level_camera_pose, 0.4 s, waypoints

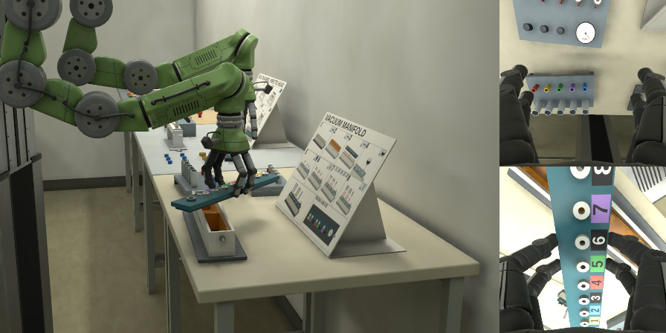R -48 409 1478, 0 100 0, -80 0 61, 52, tips 18 -34 146, 18 34 146, -18 34 146, -18 -34 146. L -21 341 1868, 0 100 0, 24 0 -97, 126, tips 18 74 147, 18 -74 147, -18 -74 147, -18 74 147. Base. Camera 1384, 0 23 97, 100 0 0
R488602620500600500420500561052t500500500i500500500m500500500r500500500 L495585717500600500524500403126t500500500i500500500m500500500r500500500 B500500500

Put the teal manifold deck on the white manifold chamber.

R482602621500600500402500521037t500514497i500478495m500478495r500522495
